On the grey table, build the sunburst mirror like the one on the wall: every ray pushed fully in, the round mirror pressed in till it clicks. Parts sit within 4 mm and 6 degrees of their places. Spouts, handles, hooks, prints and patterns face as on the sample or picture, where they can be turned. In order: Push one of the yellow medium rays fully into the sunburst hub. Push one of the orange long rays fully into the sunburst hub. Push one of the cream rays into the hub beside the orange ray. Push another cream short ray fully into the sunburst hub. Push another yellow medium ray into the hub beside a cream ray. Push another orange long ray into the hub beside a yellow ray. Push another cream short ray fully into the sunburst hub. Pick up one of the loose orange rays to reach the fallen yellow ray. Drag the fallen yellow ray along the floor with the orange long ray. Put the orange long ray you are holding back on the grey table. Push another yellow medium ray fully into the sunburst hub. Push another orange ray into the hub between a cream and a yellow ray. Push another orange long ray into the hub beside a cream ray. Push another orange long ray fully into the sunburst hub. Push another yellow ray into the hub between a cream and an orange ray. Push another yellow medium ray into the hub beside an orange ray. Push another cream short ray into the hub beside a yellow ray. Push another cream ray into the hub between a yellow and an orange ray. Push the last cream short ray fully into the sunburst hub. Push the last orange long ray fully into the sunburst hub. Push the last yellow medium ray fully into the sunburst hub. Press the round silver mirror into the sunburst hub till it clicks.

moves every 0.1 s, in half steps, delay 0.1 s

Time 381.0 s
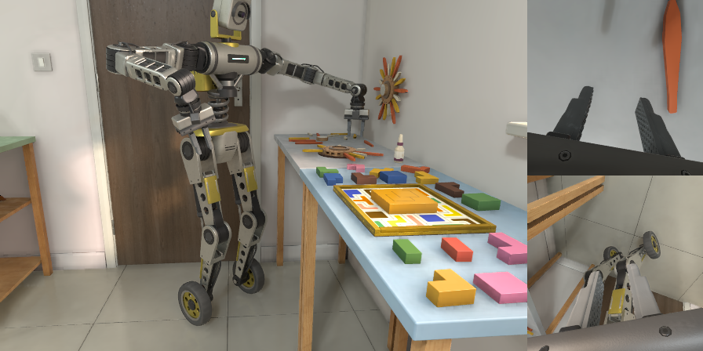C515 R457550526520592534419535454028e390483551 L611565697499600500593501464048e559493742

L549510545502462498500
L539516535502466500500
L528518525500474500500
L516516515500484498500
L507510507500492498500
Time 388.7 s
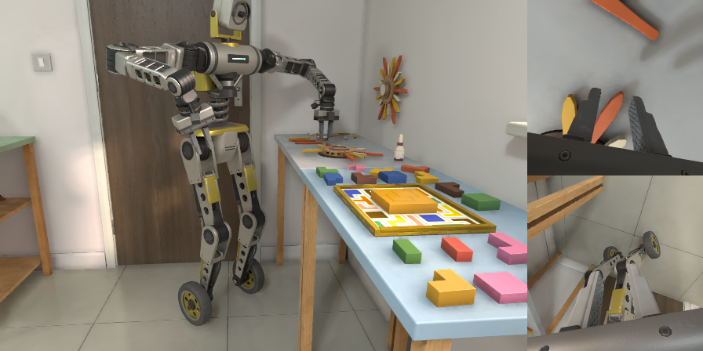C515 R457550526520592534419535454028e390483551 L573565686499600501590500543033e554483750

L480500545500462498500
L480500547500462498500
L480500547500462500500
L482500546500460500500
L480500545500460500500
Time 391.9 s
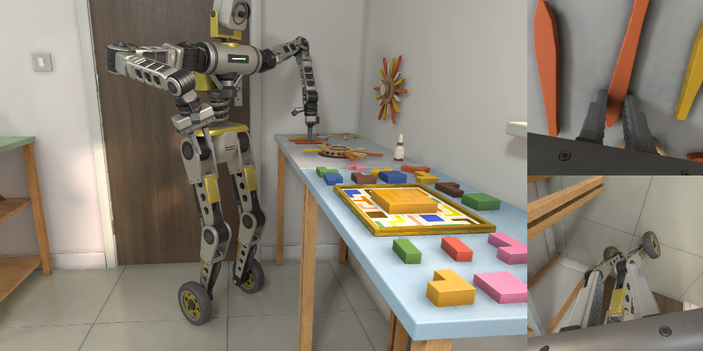C515 R457550526520592534419535454028e390483551 L559575720500600500504500600018e546458754

L500478498
L508464491500498500500
L519456483500494500500
L538466468500490500500
L555482452500484500500
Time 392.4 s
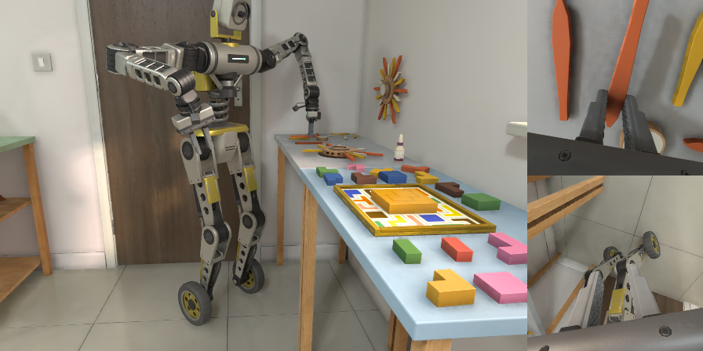C515 R457550526520592534419535454028e390483551 L561568718500600500502500600018e543453754

L569494437500478500500
L579498430500474500500
L583500427498470500500
L583500427498468500500
L583500427500468498500
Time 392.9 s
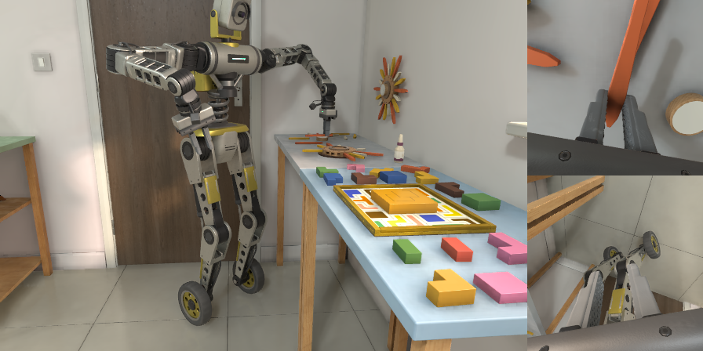C515 R457550526520592534419535454028e390483551 L580565701499600500481500598018e550470753

L583500427500466498500
L581502428500466500500
L581502428500468500500e537584423
L579502428500474498500
L576502432500478498490
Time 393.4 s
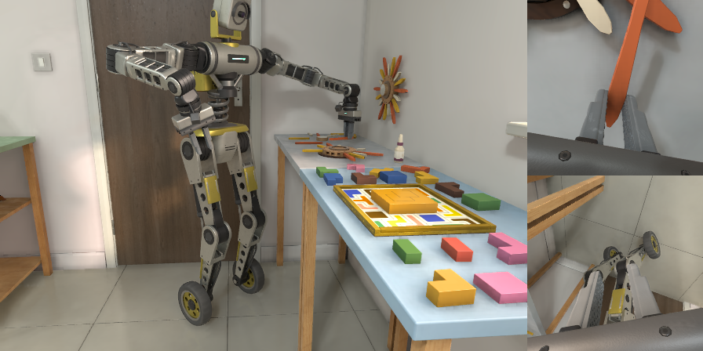C515 R457550526520592534419535454028e390483551 L602565681499600499452500588018e560498739

L562512446502482498500
L547520461502488498500
L528526478500494498500
L512528492
L502524498
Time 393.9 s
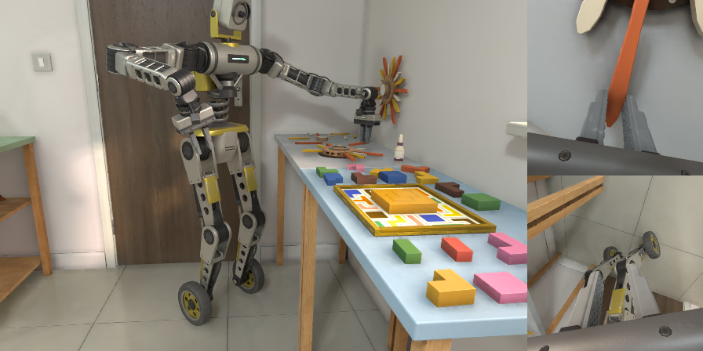C515 R457550526520592534419535454028e390483551 L616569668499600500439499580018e566507719

L502516500
hold
hold
hold
hold
L496500497
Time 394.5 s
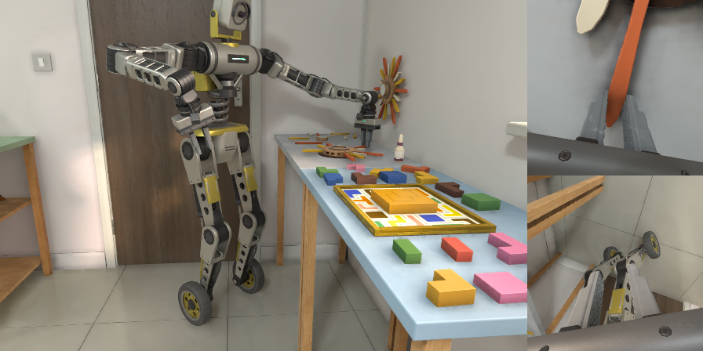C515 R457550526520592534419535454028e390483551 L617573668500600500439500580018e566508718

L493500495
L489500492
L486500487
L484500485
L479500480498500502500
